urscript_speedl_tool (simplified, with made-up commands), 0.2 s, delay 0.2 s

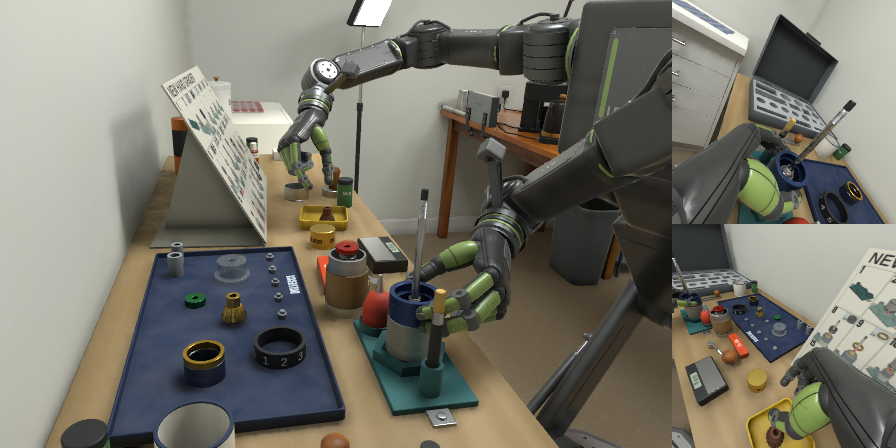R -25 256 910, 35 87 -35, -72 1 -69, 20, tips 15 22 124, 15 70 125, 6 44 69, -10 41 62, -22 39 56. L 97 275 501, -89 37 -27, -29 -1 96, 47, tips 15 -16 124, 24 -78 125, 7 -79 125, -10 -43 56, -22 -42 50. Base. Camera 350, 1 35 94, 100 -3 0

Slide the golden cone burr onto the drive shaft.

right: speedl(in_tool([0.104, 0.200, 0.059, 0.00, 0.00, 0.00]), a=5)
right: rq_move(201)
right: set_thumb([0.000, 0.000, 0.000])
right: set_index([0.000, 0.000, 0.000])
right: set_middle([0.000, 0.003, 0.007])
right: set_ring([0.000, 0.001, 0.005])
right: set_little([0.000, 0.000, 0.000])
left: speedl(in_tool([0.000, 0.000, 0.000, 0.00, 0.00, 0.00]), a=5)
left: rq_move(168)
left: set_thumb([0.000, 0.000, 0.000])
left: set_index([0.000, 0.000, 0.000])
left: set_middle([0.000, 0.000, 0.000])
left: set_ring([0.000, 0.000, 0.000])
left: set_little([0.000, 0.000, 0.000])
set_base([0.000, 0.000, 0.00])
